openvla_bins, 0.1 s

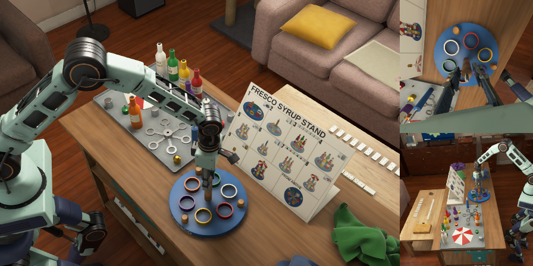R 28 151 1249, 1 66 76, -27 73 -63, 37. Base. Camera 1184, -1 -65 -76

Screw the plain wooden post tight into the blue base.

128 129 128 128 99 96 68 128 128 128
